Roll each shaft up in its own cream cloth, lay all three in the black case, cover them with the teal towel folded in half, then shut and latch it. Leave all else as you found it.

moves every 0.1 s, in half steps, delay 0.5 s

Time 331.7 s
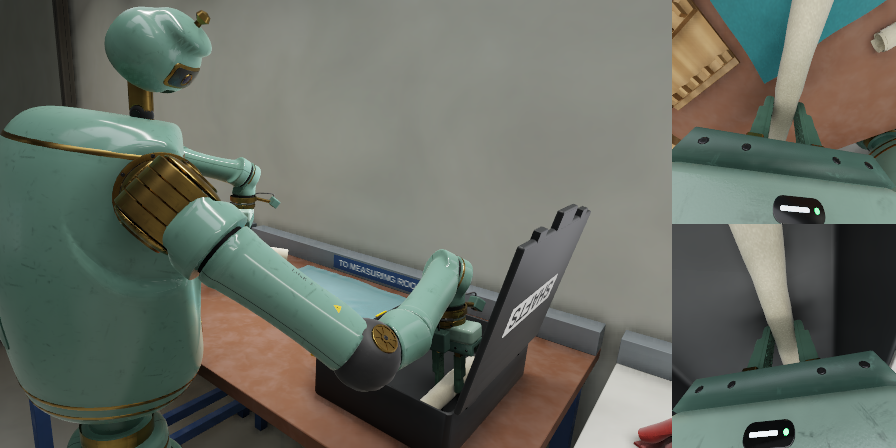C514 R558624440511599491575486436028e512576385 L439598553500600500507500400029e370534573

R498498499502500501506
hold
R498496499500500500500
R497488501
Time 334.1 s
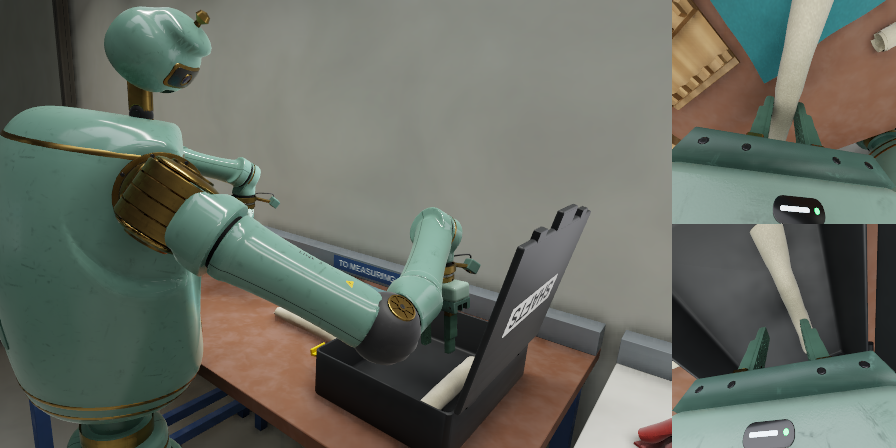C514 R551604446510599491561487422044e517567386 L439598553500600500507500400029e370534573

R450496540504534502500
R450498540504534502500
R453494539504536500500
R450494540504534500503
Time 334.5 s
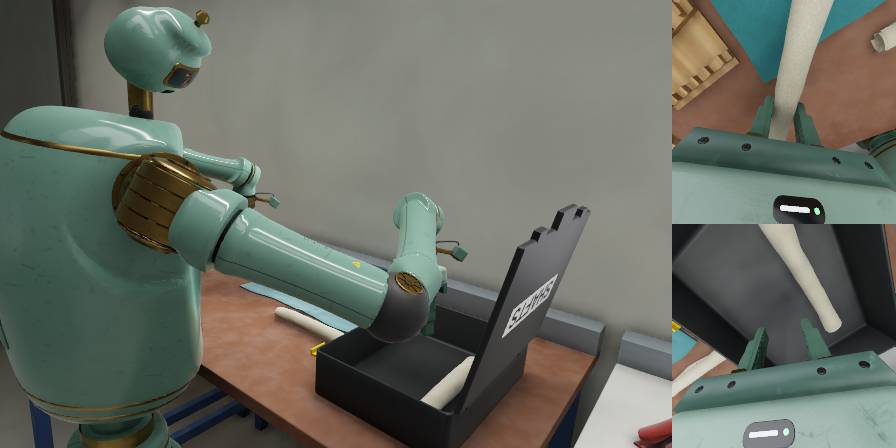C514 R542600454507599491541489410047e520561389 L439598553500600500507500400029e370534573

R450496540504534500500
R450496540504534502500
R450496540504534502500
R450500540503534499500e494498537
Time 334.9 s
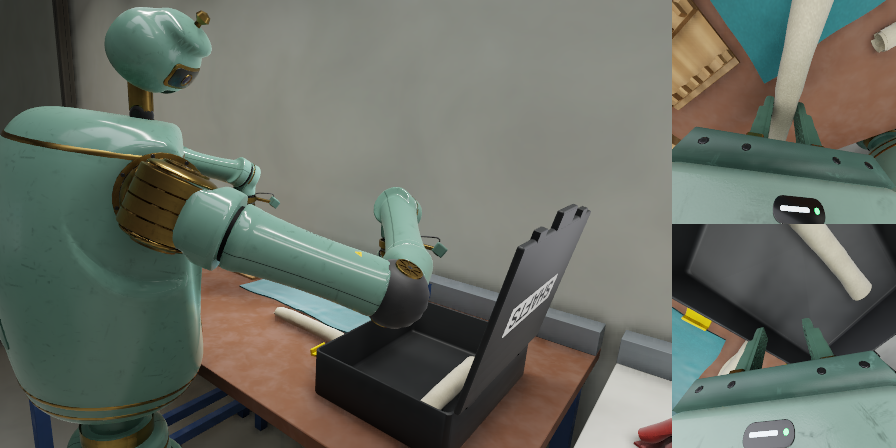C514 R532600462504600492517491402050e521559395 L439598553500600500507500400029e370534573

R449506541504534500500
R447514542504534500503
R446522544504532502500
R446526544504532500500
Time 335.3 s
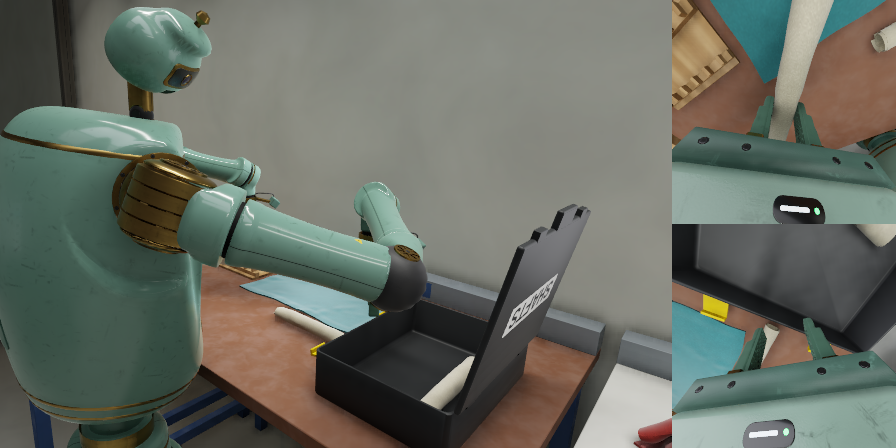C514 R522599471502600494492494401053e521556402 L439598553500600500507500400029e370534573

R445530546504532500500
R446528544504532500500
R447530542504530502500
R451530538502526501500e472524537
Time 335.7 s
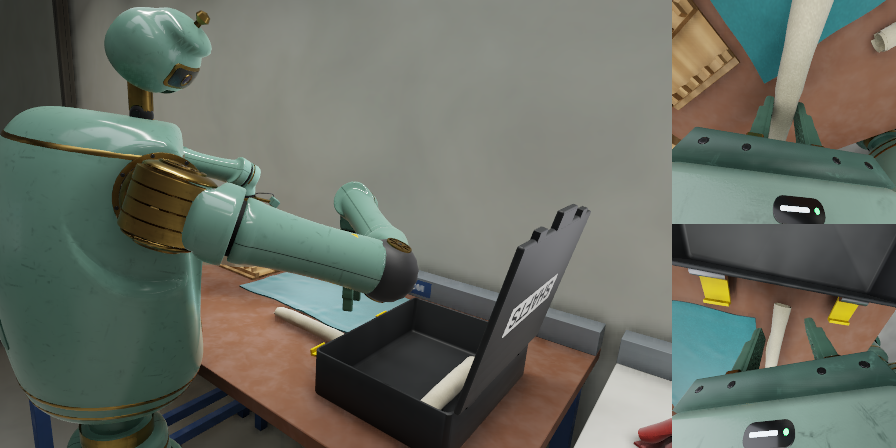C514 R511601480502600496467497406056e520556410 L439598553500600500507500400029e370534573

R461530532503520499500
R469528525503514499500
R479524514503508499500
R487520507
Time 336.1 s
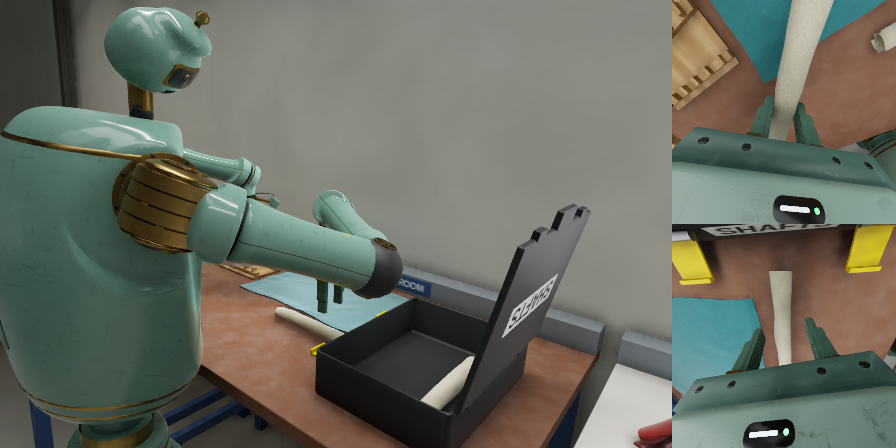C514 R499608490500600498446499416056e516558419 L439598553500600500507500400029e370534573

R493516505
R496510503
hold
hold
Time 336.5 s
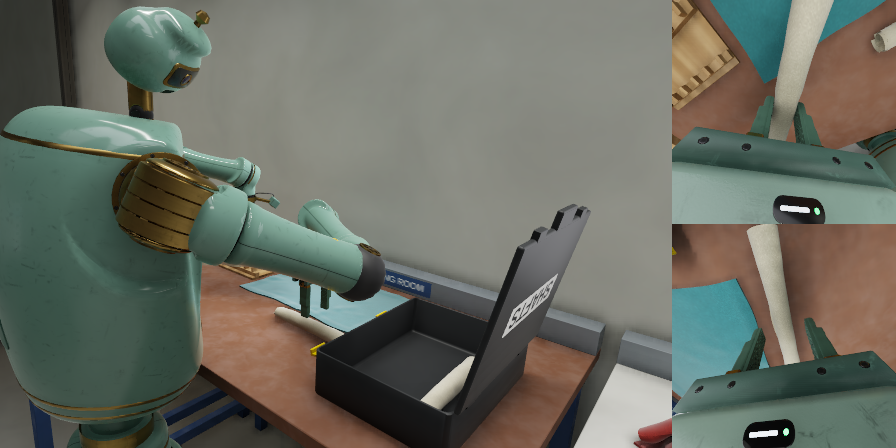C514 R492614496500600499435499424056e510563427 L439598553500600500507500400029e370534573

hold
hold
R498504499500500500497
R498508499500500500496
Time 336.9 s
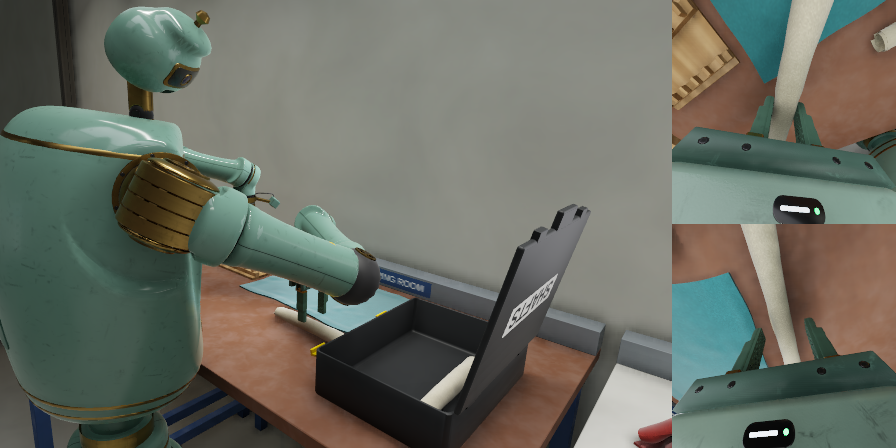C514 R490617498500600500434500425056e508565428 L439598553500600500507500400029e370534573

R500514500
R501520498
R501524498
R500524500500500500492
R498520499
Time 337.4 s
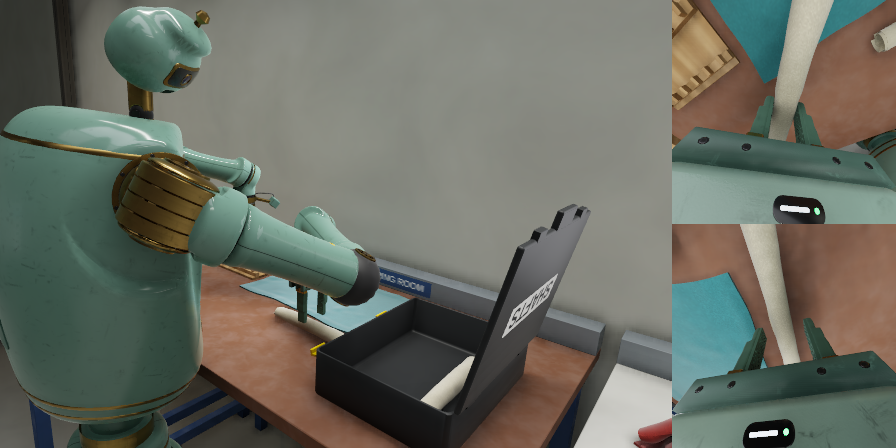C514 R490618498500600500434500425052e508566428 L439598553500600500507500400029e370534573

R498514499
R501506498
hold
hold
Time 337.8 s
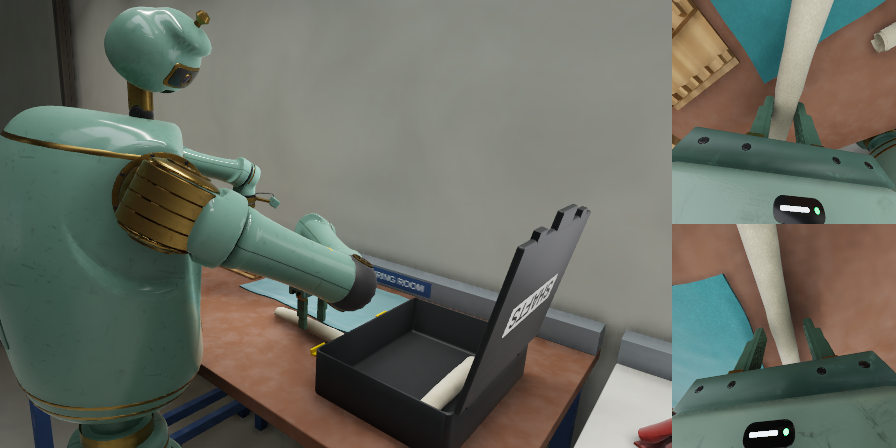C514 R491623498500600500434500425044e507568427 L439598553500600500507500400029e370534573

R498498499500500500490
hold
R498500499
hold
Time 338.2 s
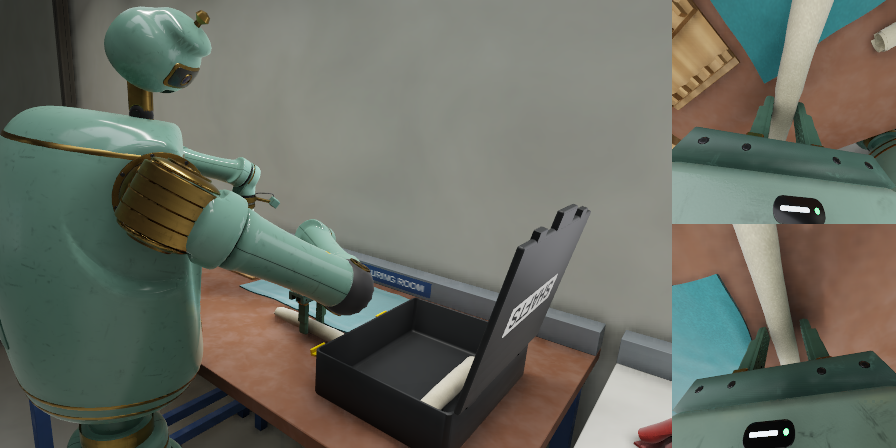C514 R491625498500600499434500425044e506570427 L439598553500600500507500400029e370534573

hold
R498498499502500501485
hold
R499498497500500500500
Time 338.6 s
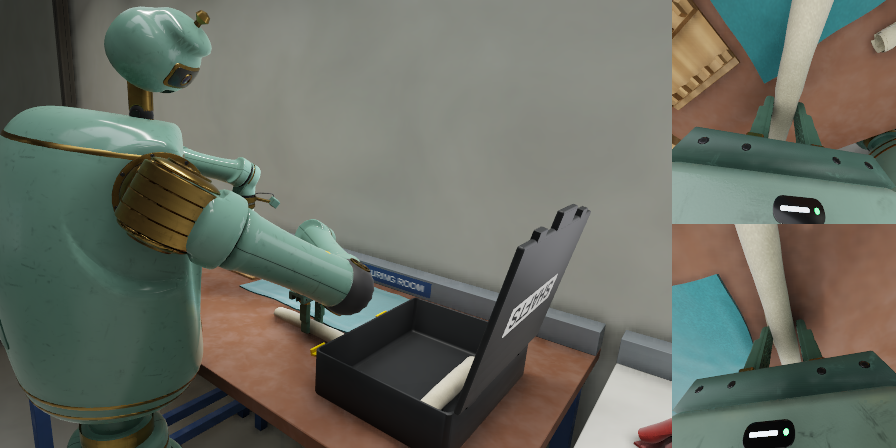C514 R491625498500600499434500425034e506570427 L439598553500600500507500400029e370534573

hold
R498498499500500500490
hold
hold
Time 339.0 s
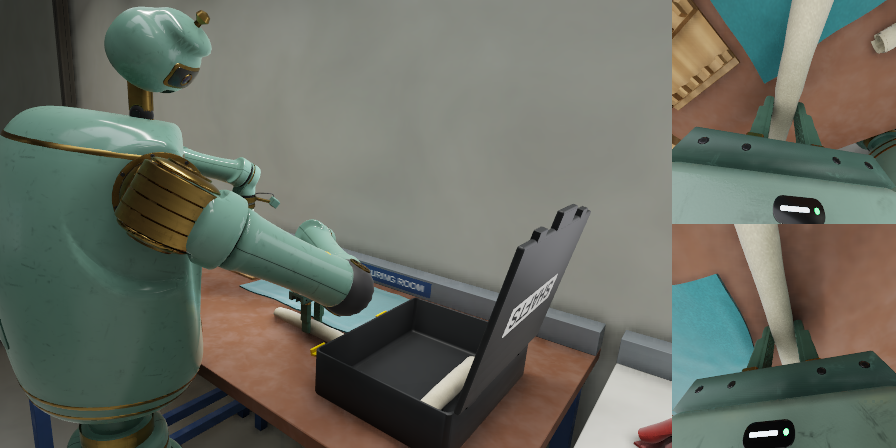C514 R491625498500600500434500425028e506570427 L439598553500600500507500400029e370534573

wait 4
R498494499
R498488499
R499478497
R501468498
R501464498
R501458498498498499500
R502456496498492499500
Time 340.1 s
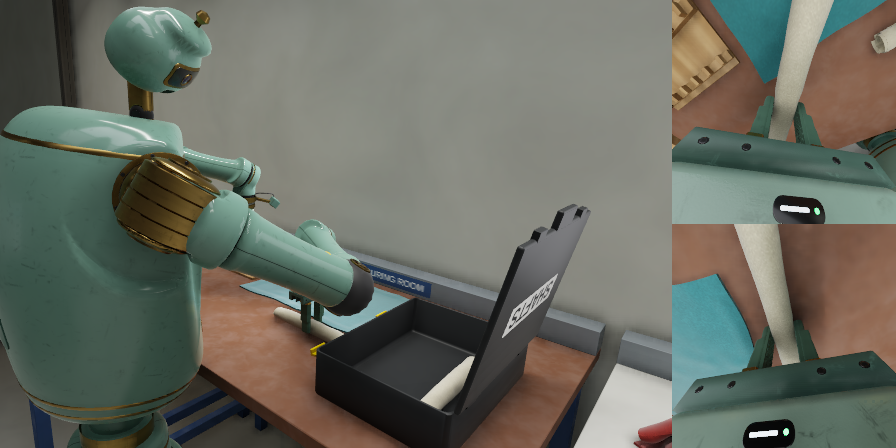C514 R490625498500600500434500425028e506570427 L439598553500600500507500400029e370534573

R505458494498486499500
R508458488498478499500
R512458486498470499500
R514456487498466499500
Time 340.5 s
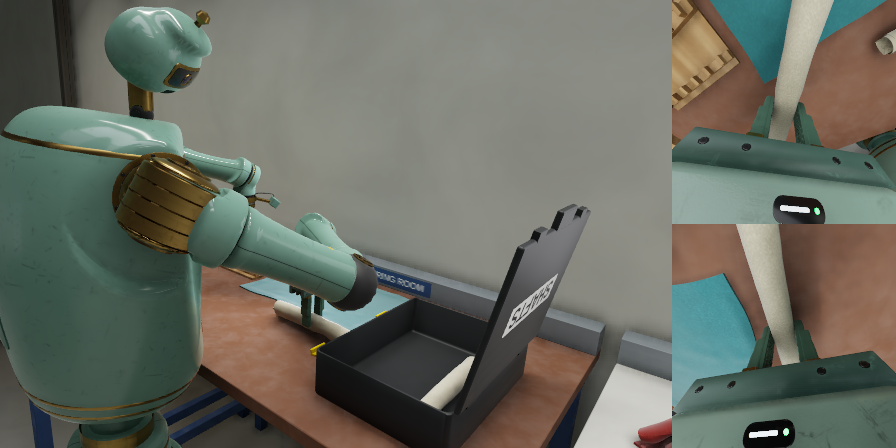C514 R490621498500600500434500425028e507567427 L439598553500600500507500400029e370534573

R514456487496464500500e509482496
R515456485496464500500e509482496
R513458484496464500500e512478495
R515458485496464498500e514474494
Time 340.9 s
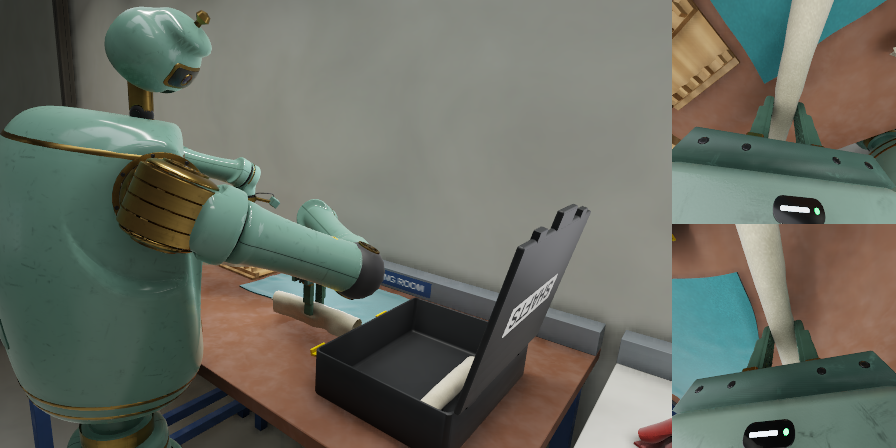C514 R492613497500600498442499418028e510562428 L439598553500600500507500400029e370534573

R515458483496464498500e513476493
R520464479497464501500e514482487
R527472474497464501500e513486480
R534482470496464498500e514494473
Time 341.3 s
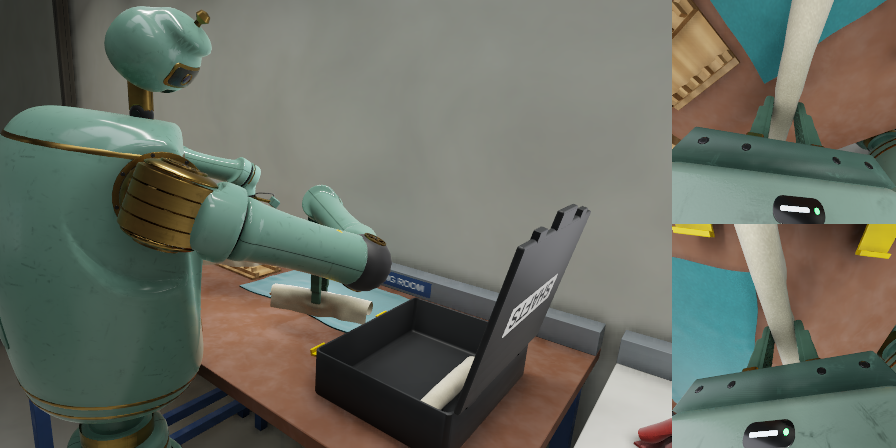C514 R495604494501600496465497406028e512558426 L439598553500600500507500400029e370534573

R537486467496464498500e513498471
R539488464496464500500e513502466
R539488464496464500500e511502465
R539490464496464498500e511502465
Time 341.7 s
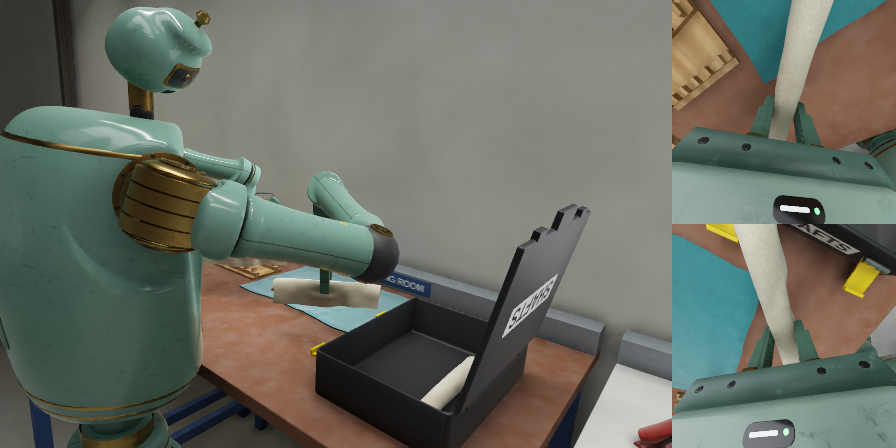C514 R499597491502600494491494401028e515554424 L439598553500600500507500400029e370534573

R539490464496464498500e513494466
R541490465496464500500e515488463
R540488467497466501500e511490465
R538488466498466499500e511492465
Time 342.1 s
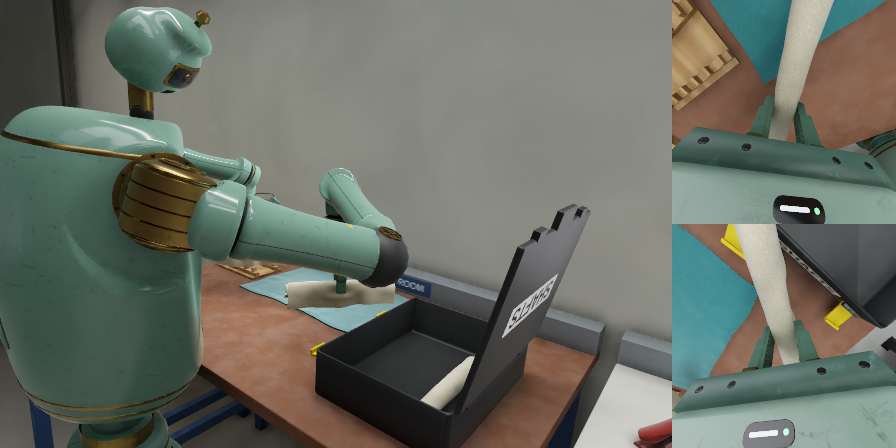C514 R506595484504600492517492402028e518554418 L439598553500600500507500400029e370534573

R539488464496464498500e510490463
R542492463496468498500e508496463
R544496462497472501500e503504463
R546504459497478501500e502510461
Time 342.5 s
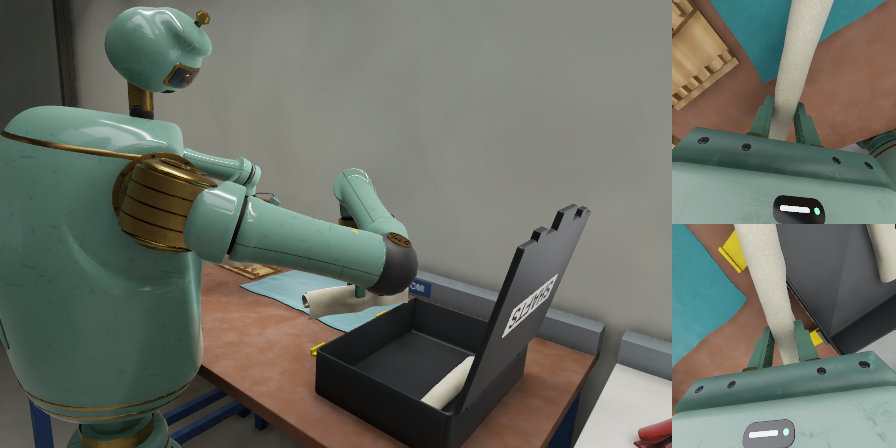C514 R515594477507599491543489410028e520554411 L439598553500600500507500400029e370534573

R547508457498484499500e504504457
R546512459499488497500e501508460
R542520463498490499500e495518466
R532532469500492500500e489532474
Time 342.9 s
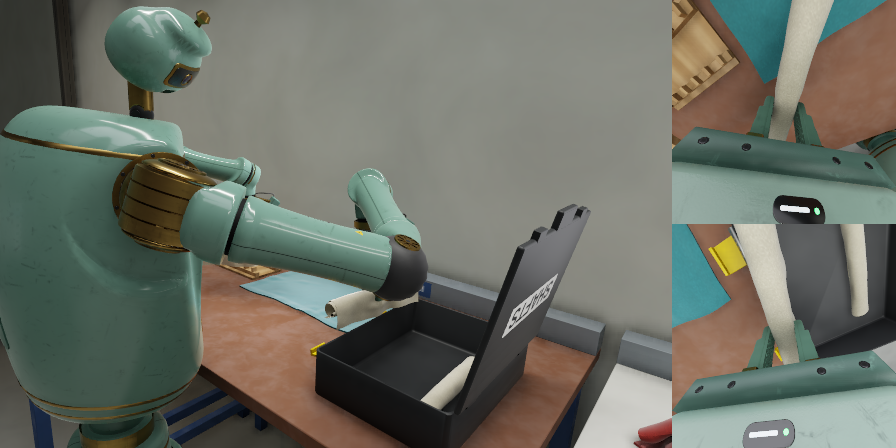C514 R524592469509599491563487424028e522553404 L439598553500600500507500400029e370534573

R525544477e486540479
R518552482e482542486
R514552487e482540491
R510546489e483534494
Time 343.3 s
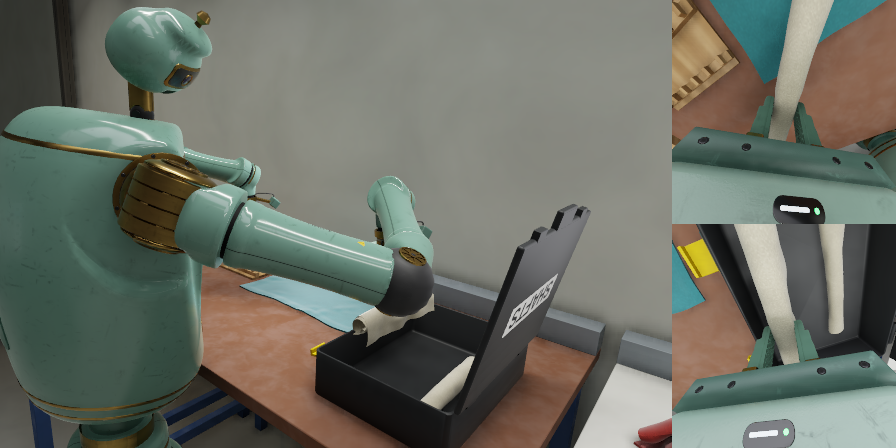C514 R534595461510599491573486433028e522555395 L439598553500600500507500400029e370534573

R509540491e485526494
R509534491e488522494
R507530490e489518494
R507522490e492514494
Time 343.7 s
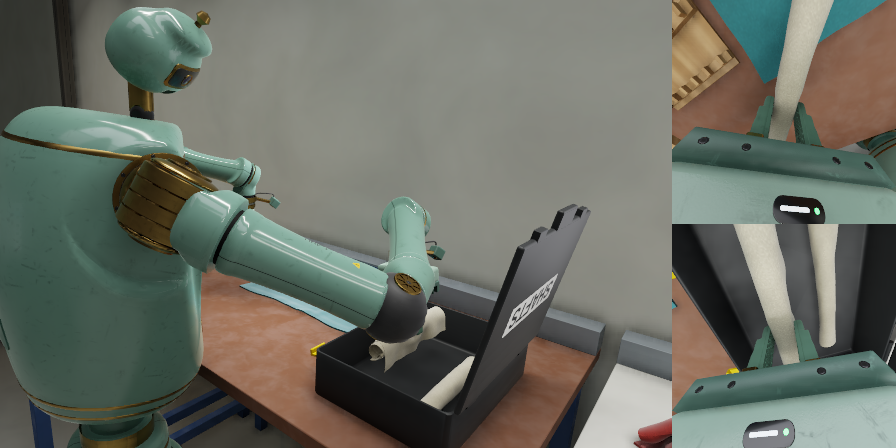C514 R540605455510599491575486436028e519563391 L439598553500600500507500400029e370534573

R511514488e495508493
R514510487e497506492
R514506487e497502492
R513506489e497502492
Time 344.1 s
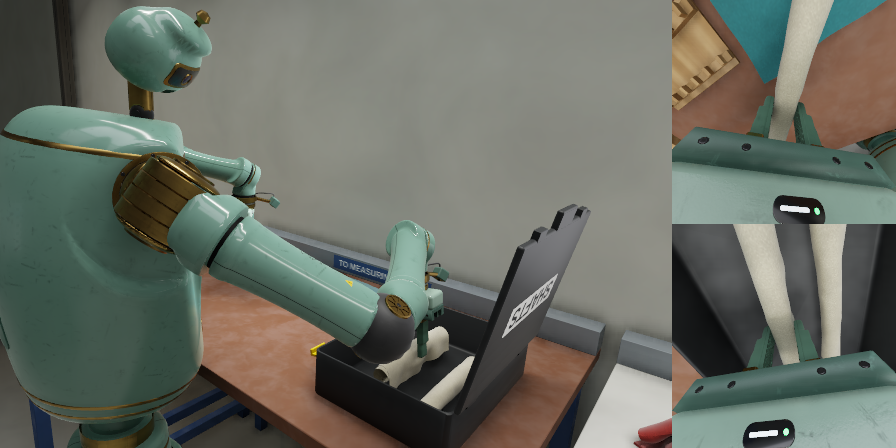C514 R543615454510599491575486436028e516570390 L439598553500600500507500400029e370534573

R511504488e498502495
R507502490e498502495
R505498494e500500496
Re501498498
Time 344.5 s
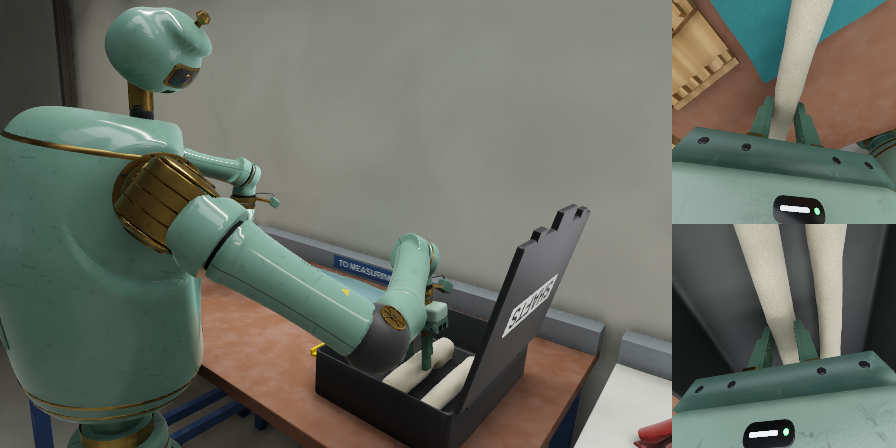C514 R545620451510599491575486436028e514572389 L439598553500600500507500400029e370534573

hold
hold
hold
R498496499
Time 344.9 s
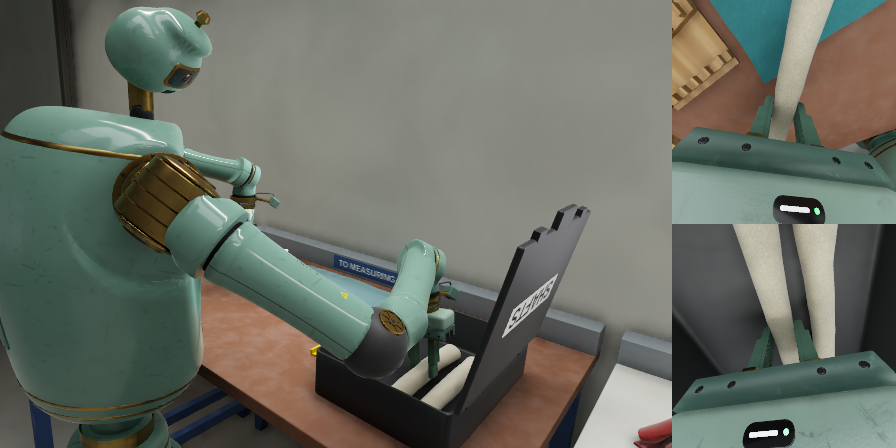C514 R548622449510599491575486436028e514573388 L439598553500600500507500400029e370534573

hold
R498498499
R498500499
R498502499
R498502499
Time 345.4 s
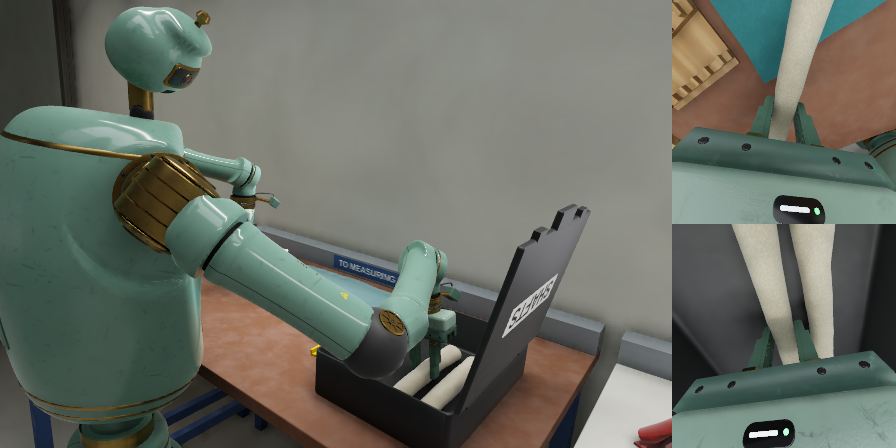C514 R548622449510599491575486436028e514573387 L439598553500600500507500400029e370534573

R498500499
R498502499
R498504499500498500500
R498494499500500500500
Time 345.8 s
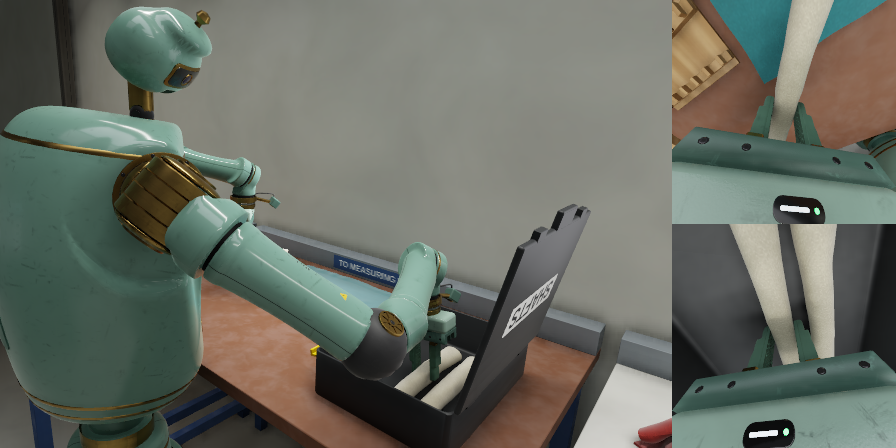C514 R548623449511599491575486436028e514573388 L439598553500600500507500400029e370534573

R498494499500500500500
hold
hold
hold
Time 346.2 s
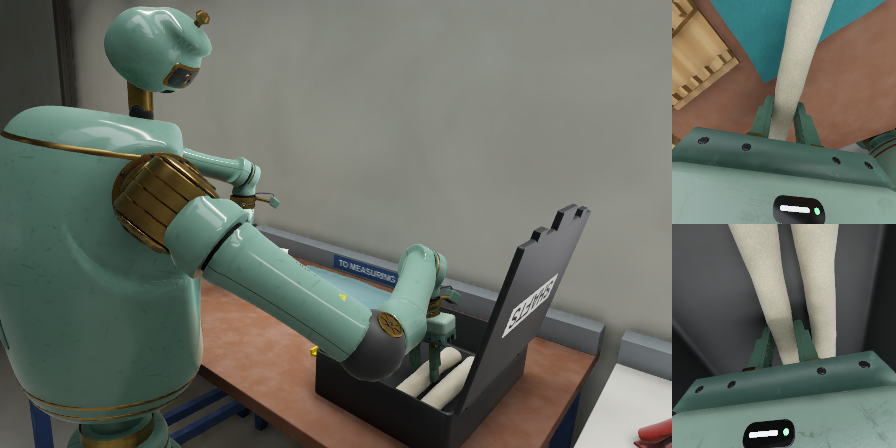C514 R548624449511599491575486436028e513574388 L439598553500600500507500400029e370534573

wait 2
R498496499
hold
R498498499500498500508
hold
R498502499499500502510
R499502497499500502503
R498502499500500500508
R498500499
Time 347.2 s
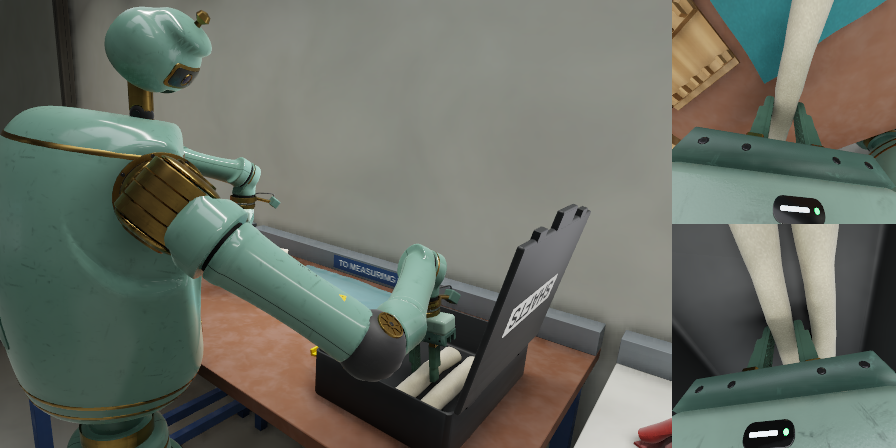C514 R548624449511599491576486436028e513574387 L439598553500600500507500400029e370534573

hold
hold
R501496498
R500488500
R497480501
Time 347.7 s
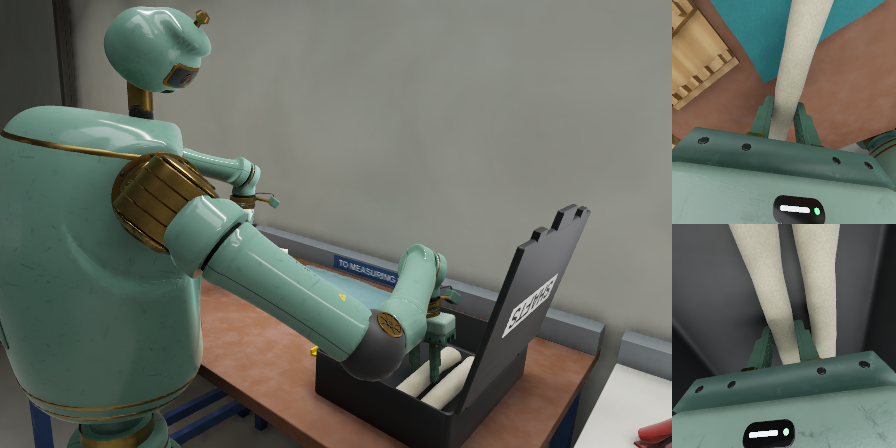C514 R548624449511599491576486436031e513574387 L439598553500600500507500400029e370534573

R496472500
R496470500
R497474501
R497480501
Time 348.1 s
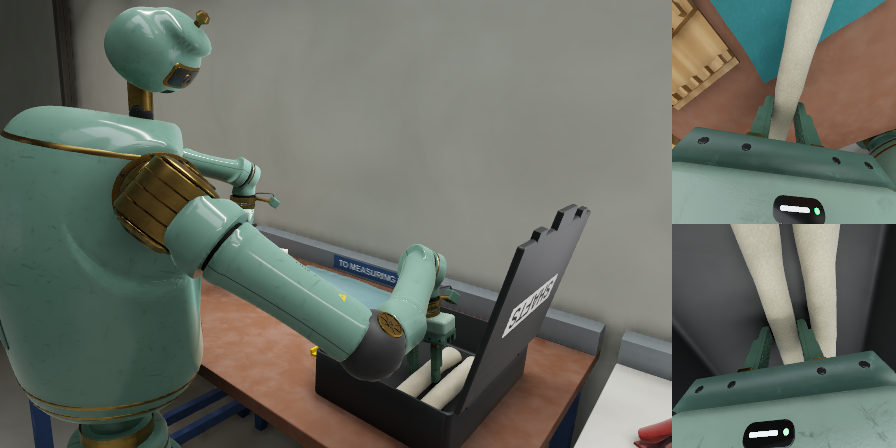C514 R548624449511599491576486436036e513574387 L439598553500600500507500400029e370534573

hold
hold
hold
R498490499500502500500
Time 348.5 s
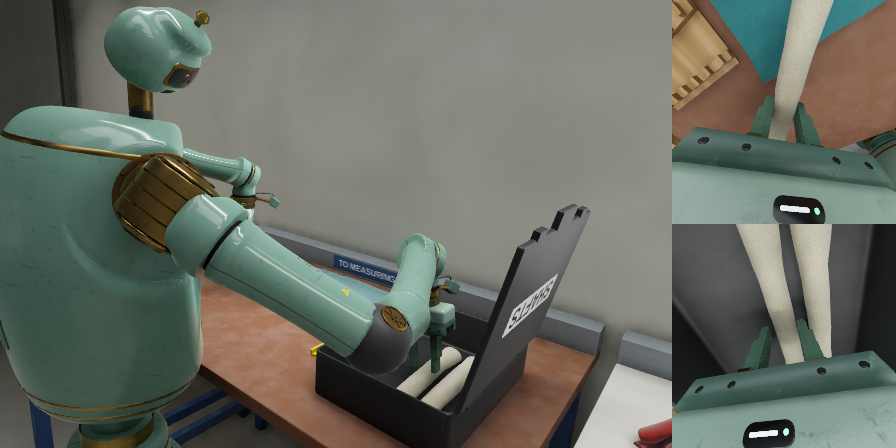C514 R547618449511599491576486436036e515571387 L439598553500600500507500400029e370534573

R496480498501504503500
R495466497503508504500
R492454498505512503500
R490444497505516503500
R488440496504520505500
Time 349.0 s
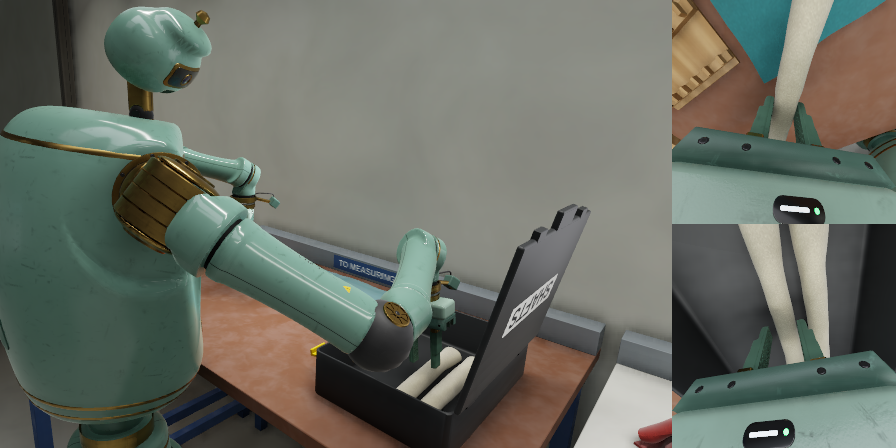C514 R547617449511599491576486436036e515570387 L439598553500600500507500400029e370534573

R487448491504524505500
R482458486504528505500
R478472482504532502500
R477482479504534502500 L499494497
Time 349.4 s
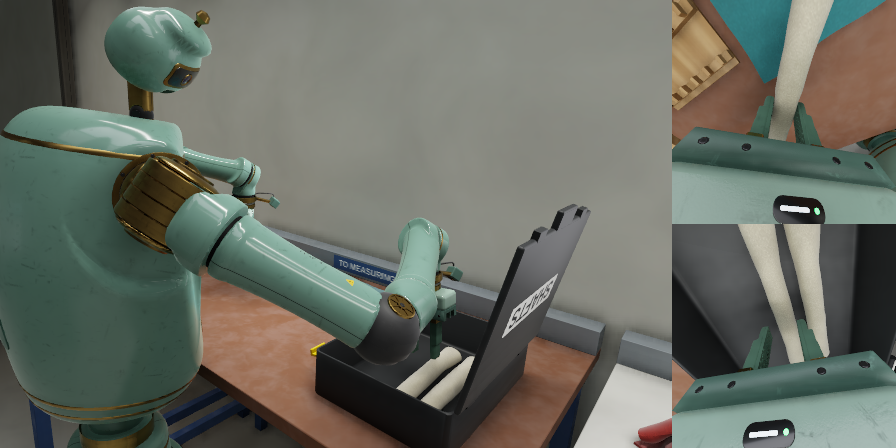C514 R546610449509599493572489432036e517566386 L439598553500600500507500400029e370534573

R476490476503536504500 L504494493500498500500
R474492476501536503503 L511492488500496500500
R474494476502536501500 L520492479500492500500
R474494476502536501500 L529492470500490500500
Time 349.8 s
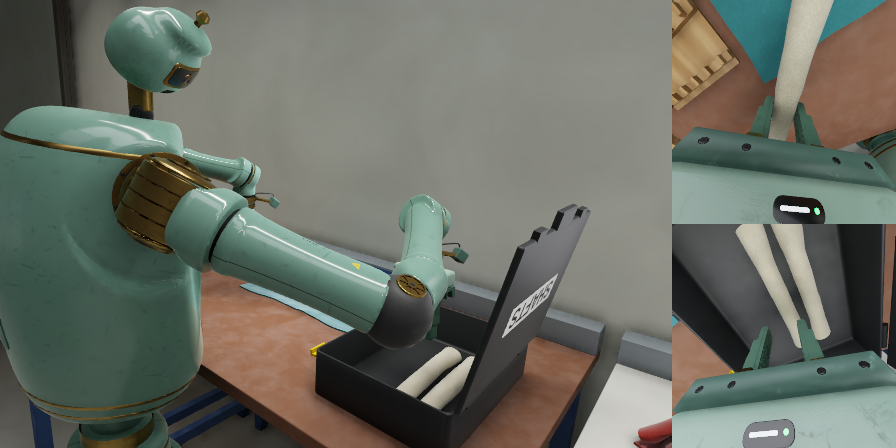C514 R544600448505600495560493420036e520559382 L439598553500600500507500400029e370534573

R474494476502536501500e494492472 L535492462498486499500
R476492476502536501500e494492472 L540490458499484497500
R474492476503536504500 L544490455499484497500
R474492476503536504500 L544490453501484498500
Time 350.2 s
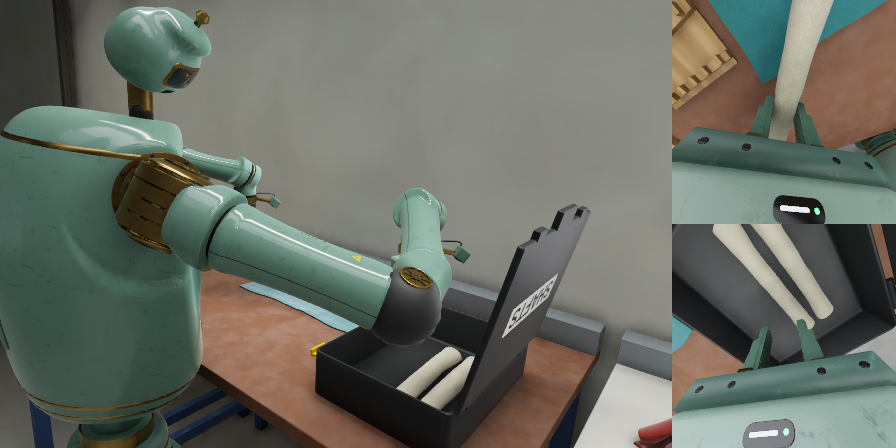C514 R539597443503600496537495407038e521555376 L440598552500600499509499400029e371534573

R474494476502536501500 L545490456500482500500
R474494476502536501500 L544490455498482499500
R476494476502536501500 L542490454498484499500
R476492476502536501500 L544490455499484497500
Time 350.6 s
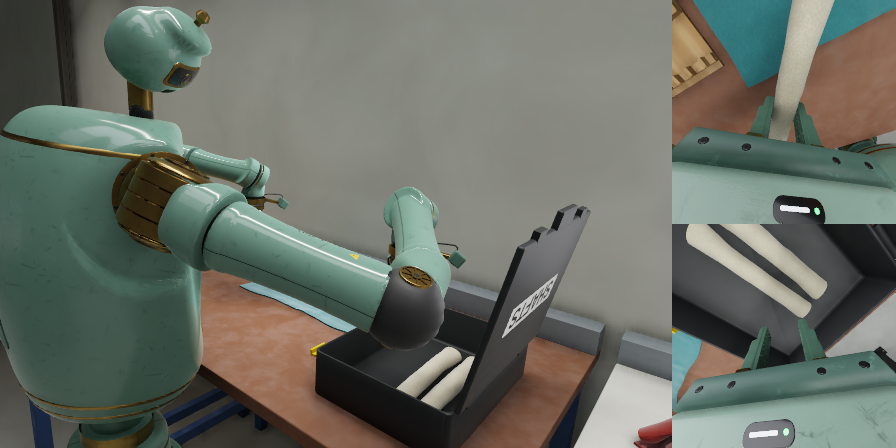C514 R534596439502600497511497401039e520553370 L447597545500600499519499402029e381535574

R478494477502536501500 L544490455499484497500
R480496478501536503500 L544490455499484497500
R480496478499536502500 L544490455500484500500
R481496479500536500500 L544490455500482500500
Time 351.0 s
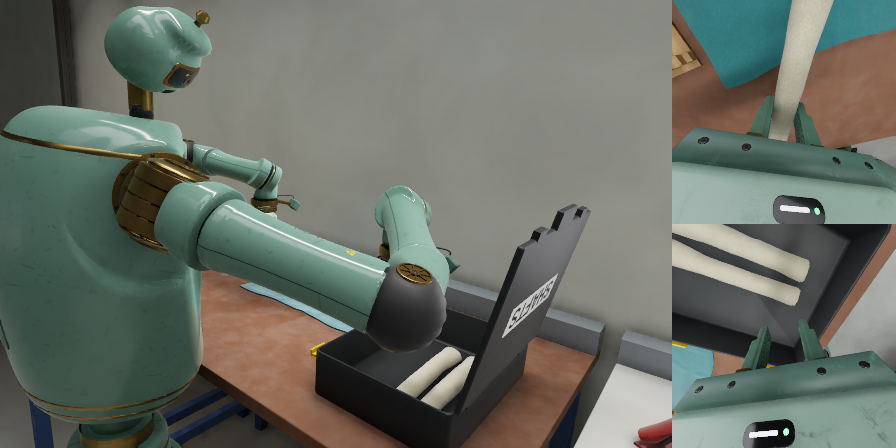C514 R528594434501600499484499401039e518549363 L457596535501600498531498405029e395535574

R482498477500536500500 L544490455499482497500
R481498479499536502500 L544490455499484497500
R481498479499536502500 L544490455499484497500
R483498480500536500500 L543490457499484497500
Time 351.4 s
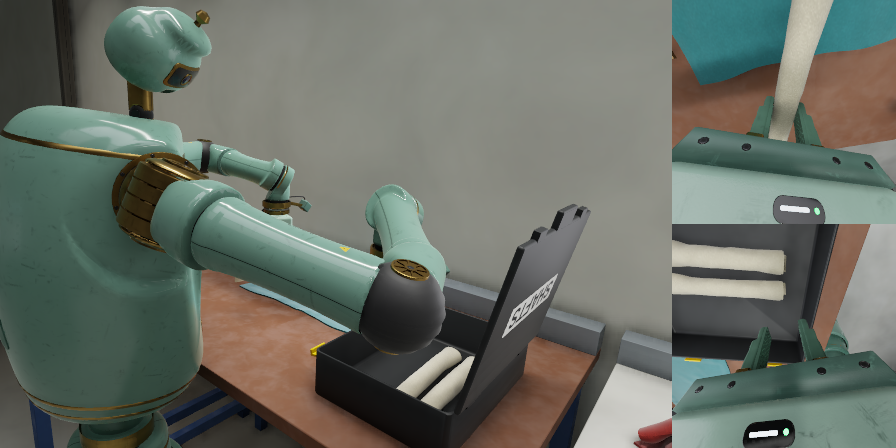C514 R524593429500600500458500409039e516547357 L466595526502600498542497409029e409534572

R481496479500536500500 L543490457499484497500
R481496479500536500500 L542490454498482499500
R483498480500536500500 L544490455500482500500
R481498479500536500500 L544488455501484498500
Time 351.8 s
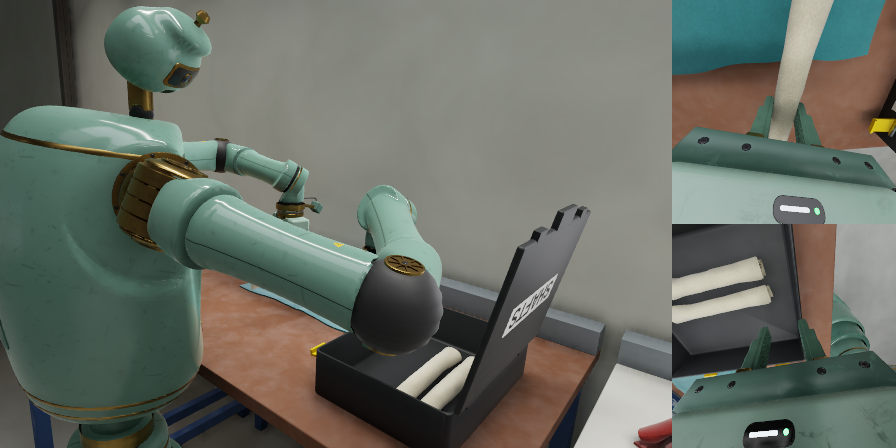C514 R520593425500600500436500423039e514544353 L476594516502600497553497415028e422533567

R481498479500536500500 L544488455499484497500
R481498479499536502500 L543490457499484497500
R484498483499532502500 L538492461499484497500
R488498485500526500500 L531492466499488497500
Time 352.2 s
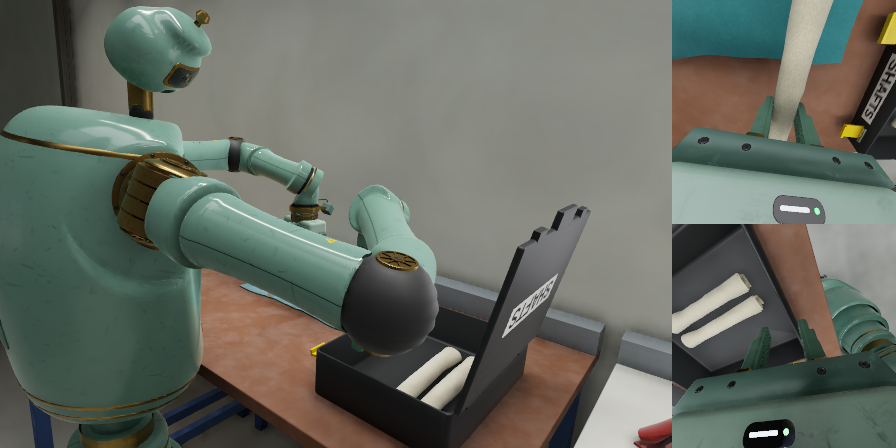C514 R517593420500600500418500443039e512542348 L485594507503600497563496422028e433531560

R490496488498520499500 L522492475500492500500
R490496493498514499500 L515492483500494500500
R495498497500506500500
L501494498
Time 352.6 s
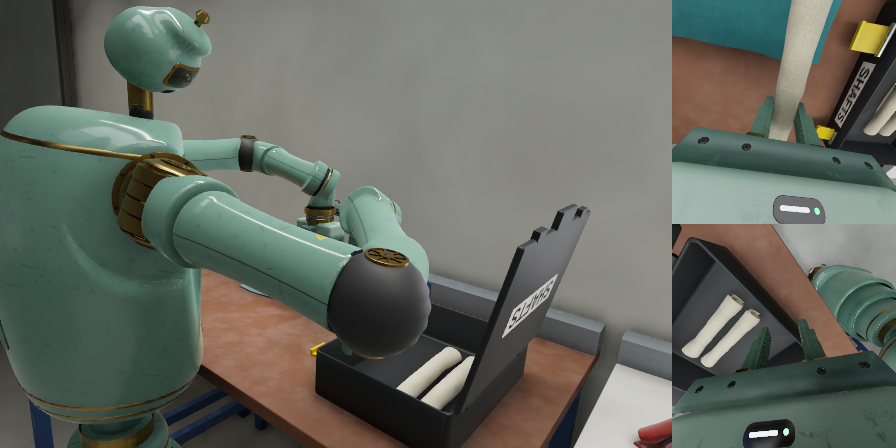C514 R513592416500600500406500467039e509540344 L494592498503600497572495431028e443529552

hold
hold
hold
hold
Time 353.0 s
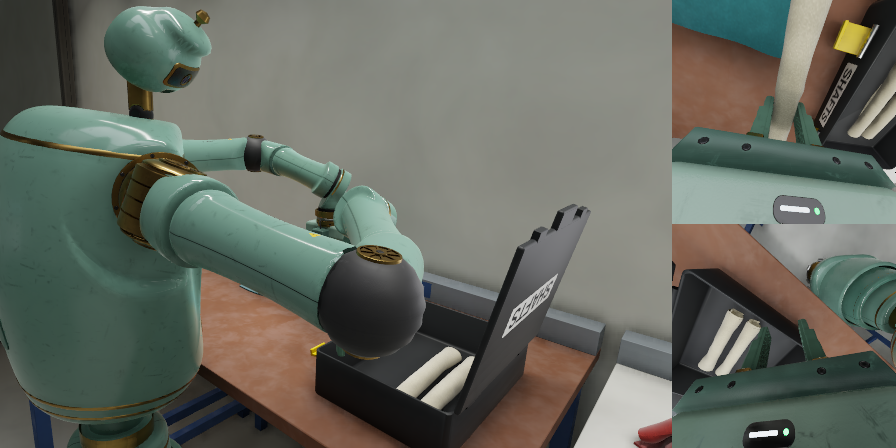C514 R511592414500600499402500482039e508539342 L500592492503600497577495436028e448528546

hold
B501498500
B501496499
B501495499
B502494499
B503492499
B503491499
